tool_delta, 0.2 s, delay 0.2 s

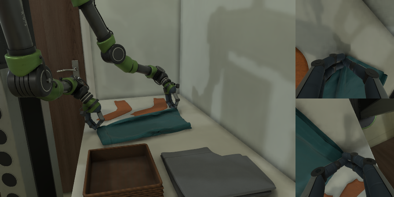R -268 440 1018, 7 99 15, -97 3 26, 0, tips 0 -2 140, 12 2 143, -12 5 144. L 154 430 1261, 27 94 -21, 53 -33 -78, 0, tips 0 4 141, 12 -8 144, -12 -8 144. Base. Camera 469, -1 28 96, 100 3 0

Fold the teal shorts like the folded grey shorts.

R499501502500500500501t500512493i500490495m500487494 L497492508t500484491i500514494m500514494 B500500500
